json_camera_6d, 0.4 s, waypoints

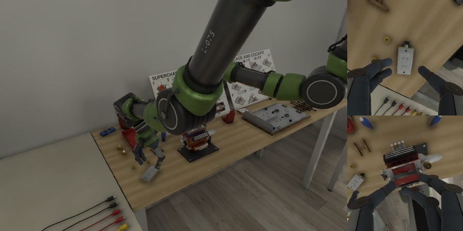R 92 34 916, 5 86 51, 93 -22 28, 24, tips 0 -26 144, 12 33 147, -12 -2 142. L -90 178 862, 3 87 49, 86 23 -45, 51, tips 0 35 145, 12 -33 147, -12 -33 147. Base. Camera 1421, -3 -87 -50
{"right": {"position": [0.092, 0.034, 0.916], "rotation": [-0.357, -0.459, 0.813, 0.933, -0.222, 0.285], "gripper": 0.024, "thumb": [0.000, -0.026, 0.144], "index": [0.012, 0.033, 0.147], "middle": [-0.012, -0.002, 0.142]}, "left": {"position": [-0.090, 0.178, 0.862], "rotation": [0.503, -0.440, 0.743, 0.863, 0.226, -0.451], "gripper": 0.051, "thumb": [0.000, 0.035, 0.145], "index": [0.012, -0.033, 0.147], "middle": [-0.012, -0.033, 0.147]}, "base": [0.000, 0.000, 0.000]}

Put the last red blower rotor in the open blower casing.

{"right": {"position": [0.091, 0.040, 0.919], "rotation": [-0.358, -0.455, 0.815, 0.933, -0.217, 0.288], "gripper": 0.011, "thumb": [0.000, -0.018, 0.143], "index": [0.012, 0.017, 0.143], "middle": [-0.012, -0.002, 0.142]}, "left": {"position": [-0.090, 0.178, 0.863], "rotation": [0.509, -0.438, 0.741, 0.860, 0.228, -0.456], "gripper": 0.051, "thumb": [0.000, 0.034, 0.145], "index": [0.012, -0.033, 0.146], "middle": [-0.012, -0.033, 0.147]}, "base": [0.000, 0.000, -0.001]}
